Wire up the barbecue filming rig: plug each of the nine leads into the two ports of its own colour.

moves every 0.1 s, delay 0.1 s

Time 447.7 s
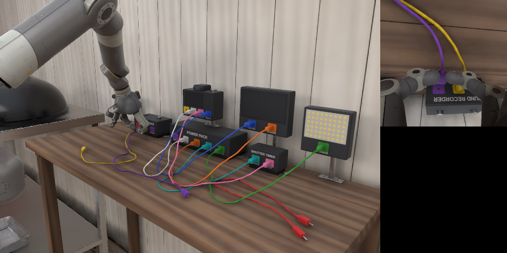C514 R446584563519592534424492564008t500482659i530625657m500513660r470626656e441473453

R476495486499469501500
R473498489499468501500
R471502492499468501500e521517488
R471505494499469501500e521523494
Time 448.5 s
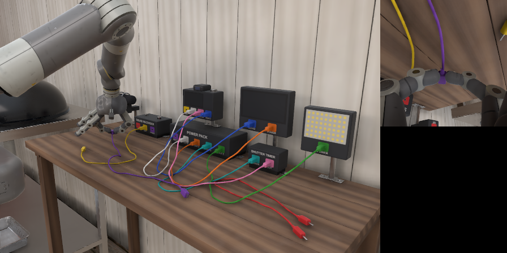C514 R422585556485593534403493477008t500482659i530625657m500513660r470626656e455483444

R485518503499484501500
R493516502500495501500
R498509500
hold
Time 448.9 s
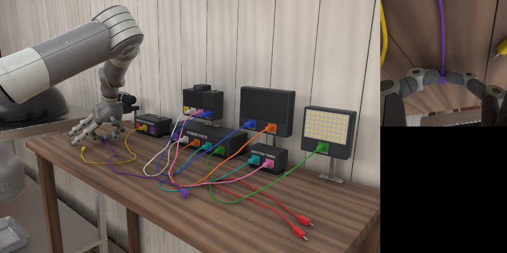C514 R414593557476593528412492453008t500482659i530625657m500513660r470626656e457493449

hold
hold
R500501500t500514491i500501499m500480488
R500502500t500499500i500501500m500499500
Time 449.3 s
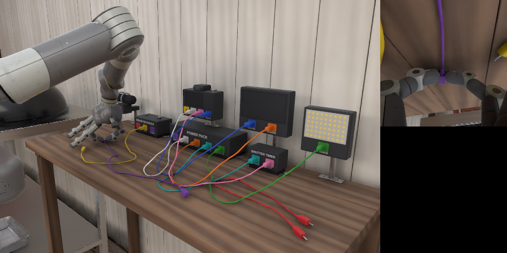C514 R414593557476593528412492453008t500482659i530625657m500513660r470626656e457493449

R500502501t500498500i500501500m500501500
R499502502t500497500m500503500
R499503502t500496500m500504500
R499504501t500494500m500507500
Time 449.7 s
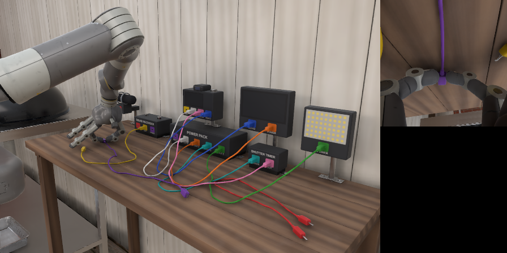C514 R414594558476593528412492453011t500480659i530625656m500514660r470626656e457493450

Rt500497499r500499501
hold
R501501500
hold
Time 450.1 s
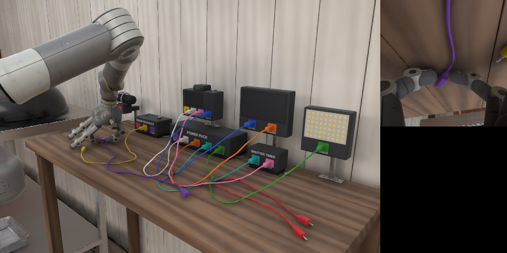C514 R414595558476593528412492453020t500477657i530625657m500520660r470625656e457494451

hold
R496499501t500496501m500503500
R492498502
R491499503
R493500502t500499500
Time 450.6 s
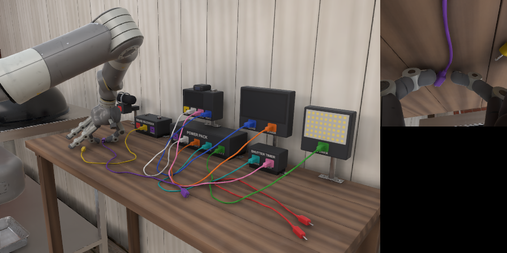C514 R412595558476593528412492453024t500475658i530625657m500522660r470625657e456493451

R494500501
R494499500t500501500
R494499499
R495498499
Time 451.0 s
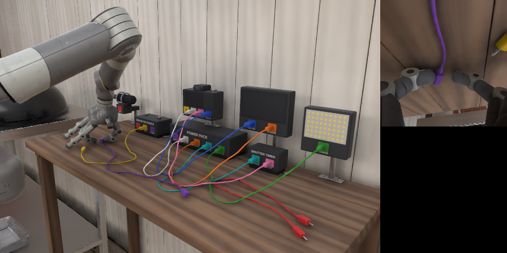C514 R409595559476593528412492453026t500474658i530625657m500523660r470625657e455493453

R497494499
R500490499500501500500
R503487498500507500500
R505487497500511500500e497486492
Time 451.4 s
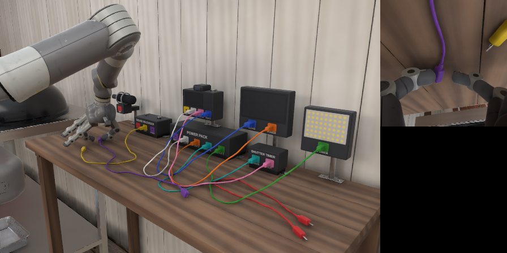C514 R408592558477593528412492454025t500475658i530625657m500523660r470625657e455491452

R503492498500508500500e498492495
Re499498499
hold
hold
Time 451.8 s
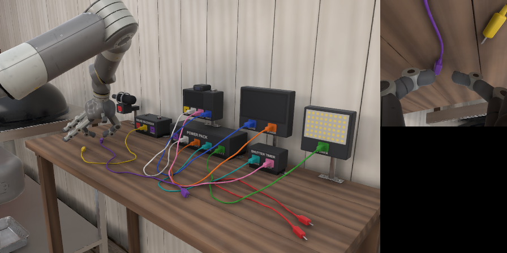C514 R409589558480593531407492464025t500475658i530624657m500523660r470625657e454487450

R509504505500512500500
R516508509500521500500
R511508507500515499500
R504506502
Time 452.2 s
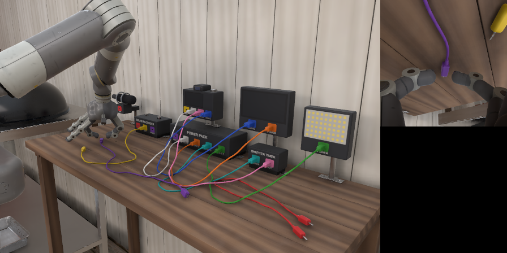C514 R413590560485593534402491480025t500475658i530624657m500523660r470625657e452485451

R499504499
R497503498500500500500
R495502499
R493502499m500501502
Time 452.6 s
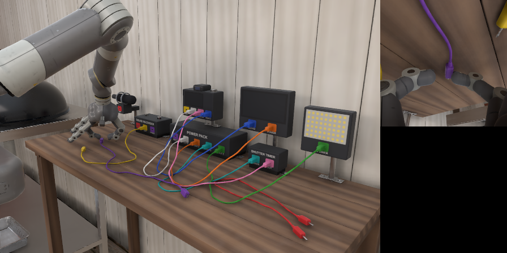C514 R413592560487593534402492485024t500475658i530624657m500522659r470625657e450484452

R493502498
R493501499m500501502
R494499499
R494496498
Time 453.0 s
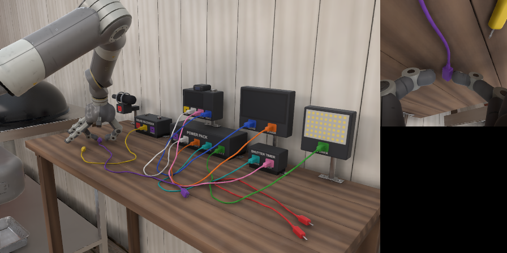C514 R411592560487593534402492485025t500475658i530624657m500523661r470625657e449483453

R494492494e501496495
R495489491m500500499
R497493493
hold
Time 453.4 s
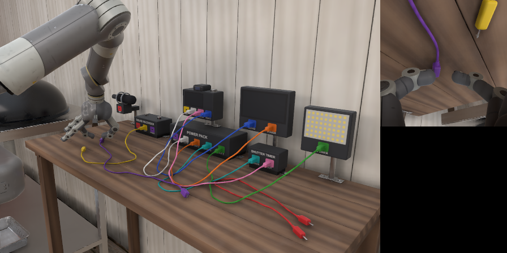C514 R408589557487593534401492485025t500475658i530624657m500523661r470625657e449481451

hold
R500500500
R503500500500501500500
R517502505500507500500
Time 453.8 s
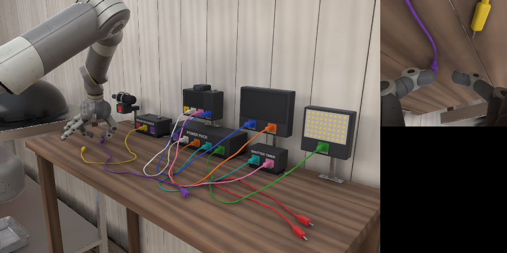C514 R408589557487593534402492484025t500475658i530624657m500523660r470625657e449480451

R529504510500512500500
R521505507500508500500
R507506502500503500500
R500505500
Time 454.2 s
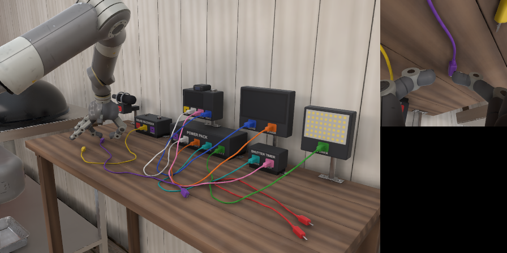C514 R416591560491593535400492496025t500475658i530624657m500523660r470625657e449481451

R499505500
R497503500
R496502499
R494502499m500501502
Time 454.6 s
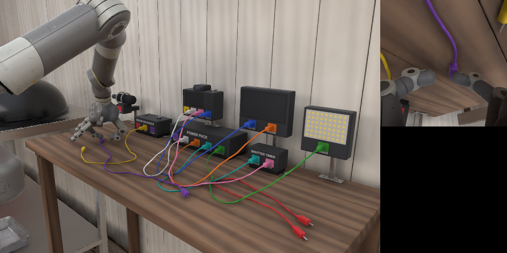C514 R416592560491593536400492497024t500475658i530624657m500522658r470625657e449481452

R493503499m500502503
R493503499m500503503
R493504499
R493505499m500506504
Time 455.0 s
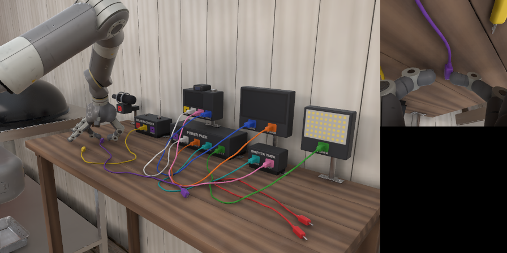C514 R413592560491593536400492497021t500475658i530624657m500520658r470625657e448481453

R493505499m500505505
R493502500m500502502
R493496499m500499499
R494490495m500498498
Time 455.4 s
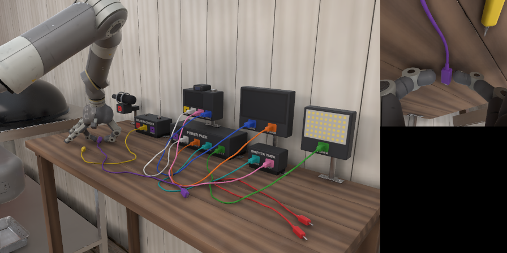C514 R410594559491593535400492497027t500475658i530624657m500526662r470625657e446480454

R495485492m500498498
R497489494
hold
hold
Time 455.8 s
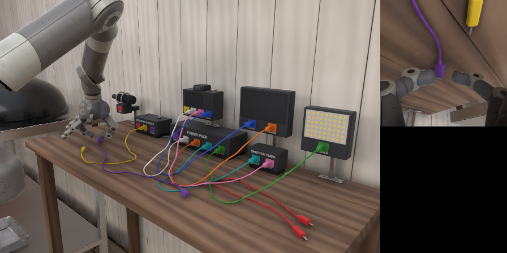C514 R408589557492593536400492497025t500475658i530624657m500524660r470625657e445476452

hold
hold
hold
hold
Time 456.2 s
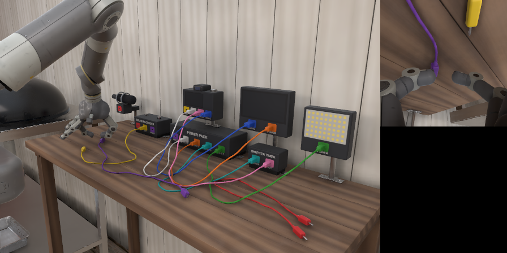C514 R408589557492593535400492497025t500475658i530624657m500524660r470625657e445477452

hold
R505500503500507500500e498500501
R510502506500513500500t500503499i500499501m500495498r500498501e494497504
R509505505500512500500t500500499i500500499m500499500r500499500
